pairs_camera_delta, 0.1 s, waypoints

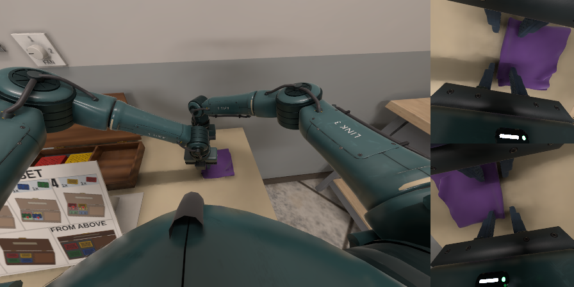R -55 29 636, 0 76 65, -100 5 -5, 32. L -49 92 588, 0 50 87, 100 0 0, 32. Base. Head -8 48. Camera 526, 0 -67 -74

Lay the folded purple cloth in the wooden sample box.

R: position x=-2 y=-12 z=-12 rotation rx=-0.2 ry=-0.4 rz=-0.3 | L: position x=-4 y=-5 z=-6 rotation rx=+0.0 ry=+0.1 rz=-0.1 | base forward=+0 left=+0 turn_left=+0.0 | head pan=+0.1 tilt=+0.0
